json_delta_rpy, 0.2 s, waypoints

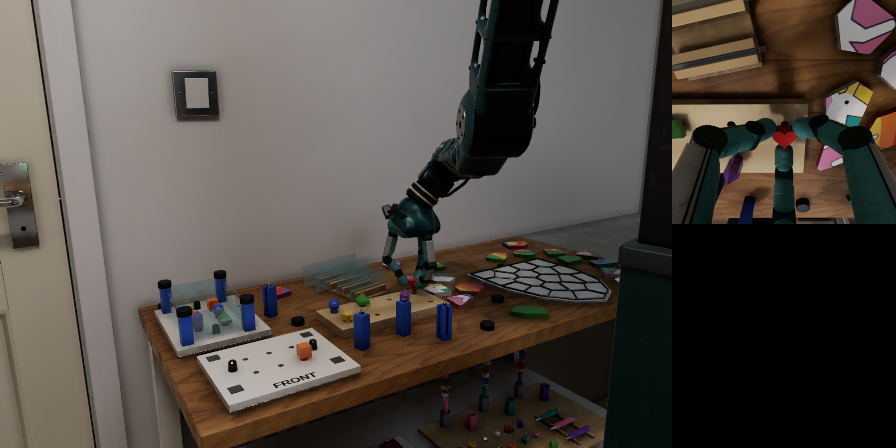R 442 -200 48, 0 0 -100, -64 -77 0, 20, tips 0 -18 152, 16 9 152, -16 9 152. Base. Camera -234 516 381, 77 -60 -22, -62 -78 -3

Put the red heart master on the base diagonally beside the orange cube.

{"arm": {"position": {"x": -1.2, "y": 11.5, "z": 21.3}, "grip": 0.03, "thumb": {"thumb_x": 0.0, "thumb_y": 7.1, "thumb_z": -2.9}, "index": {"index_x": -10.3, "index_y": -5.6, "index_z": -5.0}, "middle": {"middle_x": 10.3, "middle_y": -5.6, "middle_z": -5.0}}}
